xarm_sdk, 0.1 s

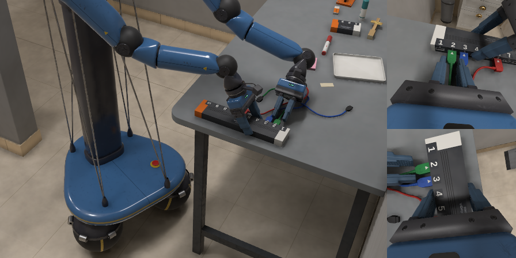R 601 197 21, 46 20 -87, 39 -92 0, 70. L 629 296 25, 34 -78 -53, -92 -40 0, 26. Base. Camera 1512 -795 1174, -58 47 -66, 62 78 1
right.set_servo_cartesian([601.3, 196.9, 20.7, 180.0, -30.1, 23.2])
right.set_gripper_position(632)
left.set_servo_cartesian([628.7, 296.5, 25.3, 179.8, -58.0, -66.5])
left.set_gripper_position(234)
base.move(0.0, 0.0, 0.0)

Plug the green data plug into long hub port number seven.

right.set_servo_cartesian([600.4, 196.0, 15.3, 180.2, -29.7, 23.2])
right.set_gripper_position(541)
left.set_servo_cartesian([630.0, 296.4, 25.1, 179.7, -58.0, -66.4])
left.set_gripper_position(0)
base.move(0.0, 0.1, 0.0)
